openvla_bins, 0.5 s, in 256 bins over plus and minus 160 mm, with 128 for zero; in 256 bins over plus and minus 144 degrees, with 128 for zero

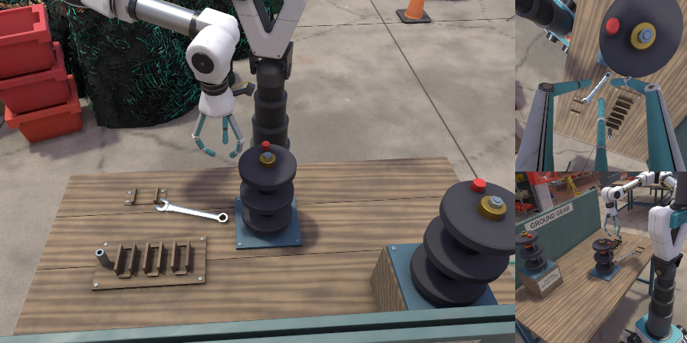R -88 -58 1004, 2 61 79, -13 79 -60, 43, tips 0 -28 200, 24 14 200, -23 14 200. Base. Camera 971, -1 -68 -73

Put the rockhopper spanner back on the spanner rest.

102 149 156 127 104 102 64 128 128 128 128 128 128 128 128 128 128 128 128
